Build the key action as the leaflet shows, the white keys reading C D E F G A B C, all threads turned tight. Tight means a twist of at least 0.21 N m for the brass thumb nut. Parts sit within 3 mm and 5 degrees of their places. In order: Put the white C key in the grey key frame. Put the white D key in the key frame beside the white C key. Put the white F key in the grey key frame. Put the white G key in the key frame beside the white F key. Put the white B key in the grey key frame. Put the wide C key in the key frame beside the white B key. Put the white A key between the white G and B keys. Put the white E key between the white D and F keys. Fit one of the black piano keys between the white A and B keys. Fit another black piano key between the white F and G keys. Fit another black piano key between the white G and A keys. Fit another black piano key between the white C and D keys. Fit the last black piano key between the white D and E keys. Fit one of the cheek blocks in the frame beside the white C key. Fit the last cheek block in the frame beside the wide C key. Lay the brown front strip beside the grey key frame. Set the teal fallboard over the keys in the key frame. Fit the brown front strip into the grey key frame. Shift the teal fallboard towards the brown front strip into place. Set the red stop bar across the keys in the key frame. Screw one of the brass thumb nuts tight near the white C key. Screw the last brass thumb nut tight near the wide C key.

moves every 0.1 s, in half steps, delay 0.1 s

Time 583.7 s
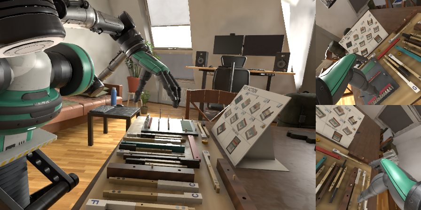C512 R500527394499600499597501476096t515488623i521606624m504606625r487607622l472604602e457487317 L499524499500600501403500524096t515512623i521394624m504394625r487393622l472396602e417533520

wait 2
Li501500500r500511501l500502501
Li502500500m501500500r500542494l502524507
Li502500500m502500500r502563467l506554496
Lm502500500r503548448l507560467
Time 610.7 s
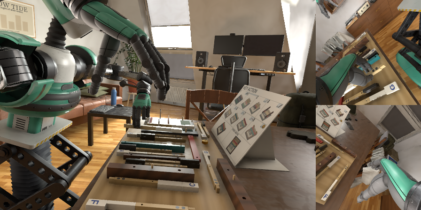C512 R488513339500600500600500495096t515488623i521606624m504606625r487607622l472604602e398508310 L483564469501600495503505600007t515464624i523442625m506442626r491460559l479460554e437517562

L559466616500500497500
L564492628500500497500t502483494r500499499l500499499
L562500629502500496500
L553514613
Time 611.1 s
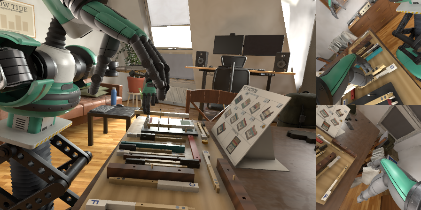C512 R488513339500600500600500495096t515488623i521606624m504606625r487607622l472604602e398508310 L493555489503600495503505600007t515464624i523442625m506442626r490459557l478459552e429512565

L544536589500498497500r500499499l500500499
L529550557
L514548528502500499500
L504534507r500498499
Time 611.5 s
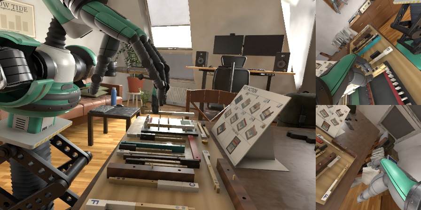C512 R488513339500600500600500495096t515488623i521606624m504606625r487607622l472604602e398508310 L502560508505600494502506600007t515464624i523442625m506442626r490458556l478458551e427512565

hold
hold
hold
L500500503
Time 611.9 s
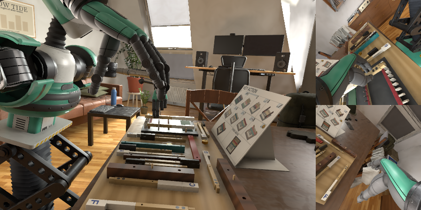C512 R488513339500600500600500495096t515488623i521606624m504606625r487607622l472604602e398508310 L502565509505600495503505600007t515464624i523442625m506442626r490457556l478459551e427513565

L501504502
L500508500501500502500
L499510498
L500510500
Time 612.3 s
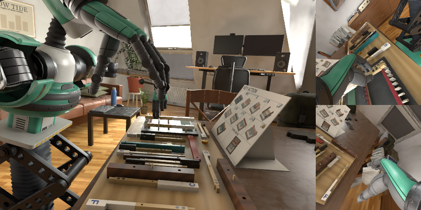C512 R488513339500600500600500495096t515488623i521606624m504606625r487607622l472604602e398508310 L502566509504600496503504600007t515464624i523442625m506442626r490457556l478459551e428513565

L500510500
L500510500500498500500
L500512500
L498512501
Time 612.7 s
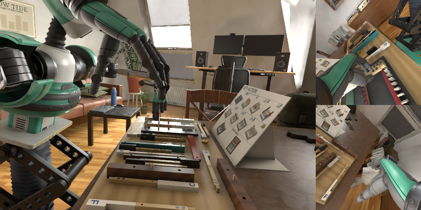C512 R488513339500600500600500495096t515488623i521606624m504606625r487607622l472604602e398508310 L502568509504600496502504600007t515464624i523442625m506442626r490457556l478459551e428514565

L498510501t501483494
L500510500
L499512498
L497512500500502500500
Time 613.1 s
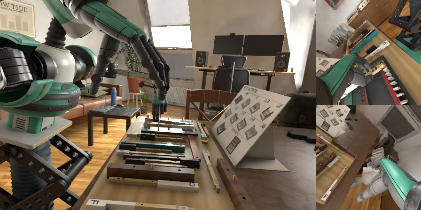C512 R488513339500600500600500495096t515488623i521606624m504606625r487607622l472604602e398508310 L503570509504600496502504600007t514464624i523442625m506442626r490457556l478459551e428514565

L500500500500500500500
L498498501
hold
hold
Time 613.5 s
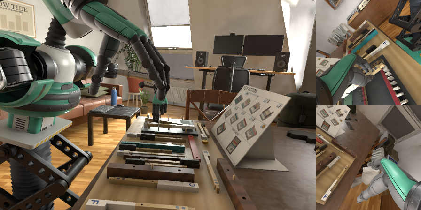C512 R488513339500600500600500495096t515488623i521606624m504606625r487607622l472604602e398508310 L503570509504600496502504600007t514464624i523442625m506442626r490457556l478459551e428514565

hold
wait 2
L496498501
L494498502501502502500
hold
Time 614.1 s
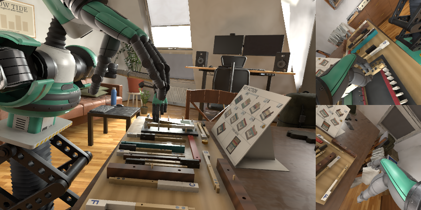C512 R488513339500600500600500495096t515488623i521606624m504606625r487607622l472604602e398508310 L502571510504600496502504600007t513464624i523442625m506442626r490457556l478459551e428514565

L495498497
hold
L499500498
L498500501
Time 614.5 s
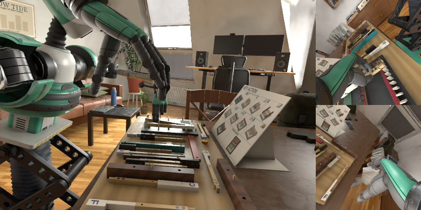C512 R488513339500600500600500495096t515488623i521606624m504606625r487607622l472604602e398508310 L502571509504600496502503600007t513464624i523442625m506442626r490457556l478459551e428514565

L494500502
L494500500
L496500495
L497500497
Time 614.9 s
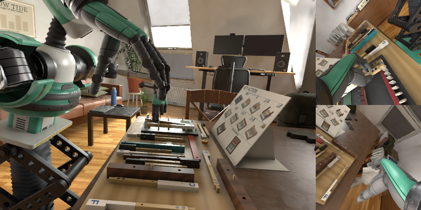C512 R488513339500600500600500495096t515488623i521606624m504606625r487607622l472604602e398508310 L502571510504600496502504600007t513464624i523442625m506442626r490457556l478459551e428514565

L498500501
L498502501
L497506500
hold
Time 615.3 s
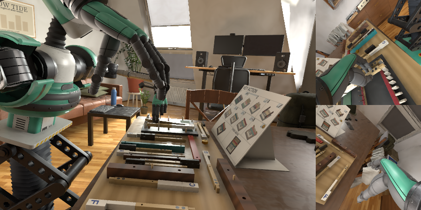C512 R488513339500600500600500495096t515488623i521606624m504606625r487607622l472604602e398508310 L502571510504600496503504600007t513464624i523442625m506442626r490457556l478459551e428515565

Lt504483495i499509497
hold
hold
hold
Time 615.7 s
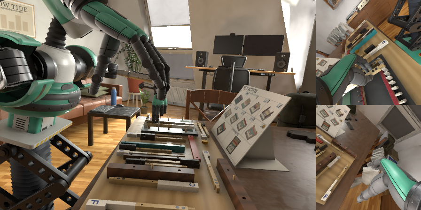C512 R488513339500600500600500495096t515488623i521606624m504606625r487607622l472604602e398508310 L502572510504600496503504600007t514465625i524442625m506442626r490457556l478459551e428515565

L497500500t502489496i499506498m500506497
Lt500497499i500501499m500501499
Lt500501500i500499500m500499500
Lt500501500i500498500m500498500
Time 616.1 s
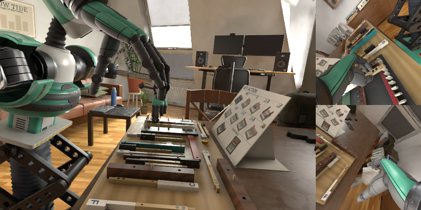C512 R488513339500600500600500495096t515488623i521606624m504606625r487607622l472604602e398508310 L502572510504600496503503600009t513466625i524442625m506441625r490457556l478459551e428515565

Lt501501500i500498500m500498500
L500498500t501502500i500497500m500498500
Lt501505500i500496500m500496500r500501502l500501501
Lt501503500r500504504l501502505
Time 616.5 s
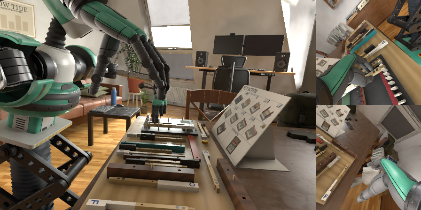C512 R488513339500600500600500495096t515488623i521606624m504606625r487607622l472604602e398508310 L502572510503600496503503600014t514468625i524438625m506439626r490457556l478459551e428515565

Lr500501505l501501504
Lr500501503
Lr500499504l500501504
Ll500501504
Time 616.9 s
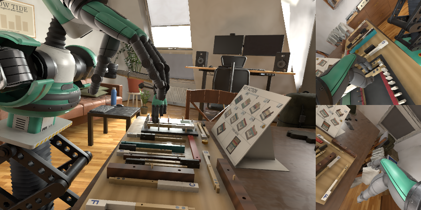C512 R488513339500600500600500495096t515488623i521606624m504606625r487607622l472604602e398508310 L502572510503600496503503600019t515470625i524436625m506436625r490459561l479460555e428515565

Lr500500503
Ll501500502
L500492500r500501502
L500476500
L501456492
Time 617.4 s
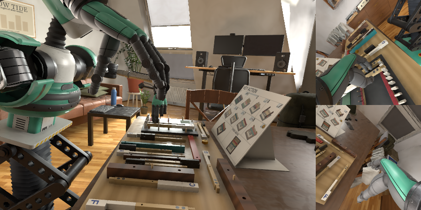C512 R488513339500600500600500495096t515488623i521606624m504606625r487607622l472604602e398508310 L502572510503600496503504600019t515471625i524436625m506436625r490459565l479461560e428515565

L499436469
L498432438
L497454402
L498480377498500501500
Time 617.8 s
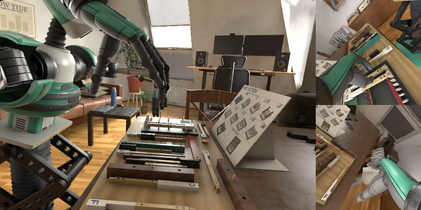C512 R488513339500600500600500495096t515488623i521606624m504606625r487607622l472604602e398508310 L502561504504600496503504600020t515471625i524436625m506436625r490460566l479461560e430514565

L501496361e577522467
L500498357498500501500e584522459
L498498355
L497498354
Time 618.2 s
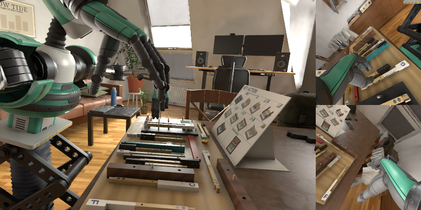C512 R488513339500600500600500495096t515488623i521606624m504606625r487607622l472604602e398509310 L502558477502600496503504600020t515471625i524436625m506436625r490460566l479461560e444518559

L497498354
L498498355498500501500
L498498355e583508406
L500500354e576502399
